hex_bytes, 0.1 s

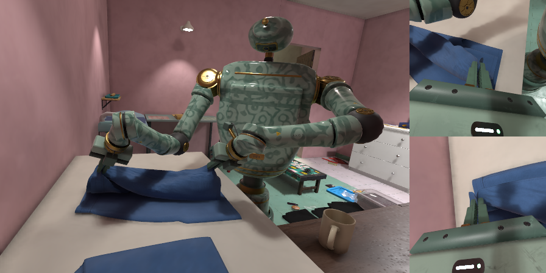R -316 281 650, -51 78 36, 84 36 40, 5. L 43 262 692, -48 64 60, 87 27 42, 6. Base. Camera 1227, 2 22 97, 100 -7 0

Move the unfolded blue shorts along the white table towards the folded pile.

7C481080D7FE84A7E1FFF79C80A7E67EE82B7F4F01800800800
